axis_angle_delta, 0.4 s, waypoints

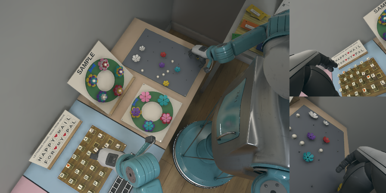R 261 -318 64, 0 1 -100, 79 -61 -1, 34, tips 15 12 124, 16 81 125, 6 43 74. L 473 250 303, 0 0 -100, -100 0 0, 96, tips 15 12 123, 21 -106 124, 4 -106 125. Base. Camera 344 286 1092, 11 -33 -94, -97 -25 -2

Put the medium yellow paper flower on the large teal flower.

right position: -1.6 -6.4 -2.5; rotation: -0.05 0.01 -1.00 10.9; gripper: 3.4; thumb: 0.0 0.0 0.0; index: 0.0 -0.1 0.0; middle: 0.0 0.0 -0.1
left position: 0.0 0.0 0.0; rotation: 0.93 -0.04 0.38 0.1
